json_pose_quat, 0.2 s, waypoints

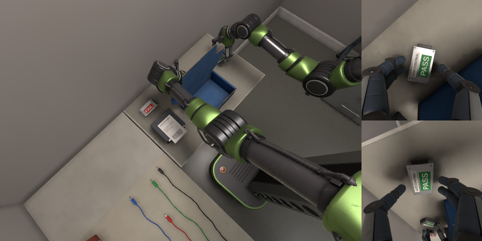R 612 -228 41, 5 20 -98, -97 25 0, 66, tips 0 -42 146, 12 41 147, -12 41 147. L 660 33 42, 21 -23 -95, -73 -68 0, 67, tips 0 43 146, 12 -41 147, -12 -41 147. Base. Camera 353 338 847, 21 -19 -96, -75 -66 -3
{"right": {"position": [0.612, -0.228, 0.041], "rotation": [0.082, -0.611, 0.785, 0.065], "gripper": 0.066, "thumb": [0.000, -0.042, 0.146], "index": [0.012, 0.041, 0.147], "middle": [-0.012, 0.041, 0.147]}, "left": {"position": [0.660, 0.033, 0.042], "rotation": [0.062, 0.906, -0.394, 0.143], "gripper": 0.067, "thumb": [0.000, 0.043, 0.146], "index": [0.012, -0.041, 0.147], "middle": [-0.012, -0.041, 0.147]}, "base": [0.000, 0.000, 0.000]}

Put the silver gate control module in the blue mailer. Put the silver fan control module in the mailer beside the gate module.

{"right": {"position": [0.613, -0.228, 0.022], "rotation": [0.083, -0.611, 0.785, 0.064], "gripper": 0.056, "thumb": [0.000, -0.037, 0.146], "index": [0.012, 0.037, 0.147], "middle": [-0.012, 0.037, 0.147]}, "left": {"position": [0.660, 0.034, 0.024], "rotation": [0.062, 0.904, -0.398, 0.143], "gripper": 0.061, "thumb": [0.000, 0.040, 0.146], "index": [0.012, -0.038, 0.147], "middle": [-0.012, -0.038, 0.147]}}
